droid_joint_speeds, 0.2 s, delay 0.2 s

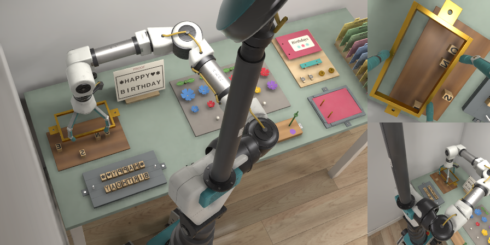R joints 104 7 -102 80 -80 81 86, 518 123 67, 0 0 -100, -97 26 0, 137, tips 0 -88 199, 60 36 201, -56 35 201. Torso joints 289. Base. Camera -262 499 1572, 34 -39 -86, -61 -79 11

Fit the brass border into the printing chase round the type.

[0.08, -0.02, 0.02, 0.57, -0.02, -0.07, 0.58, 0.30, 0.000, 0.000, 0.000, 0.000, 0.000, 0.000, 0.000, 0.000, 0.000, 0.000, 0.000, 0.000, 0.00]
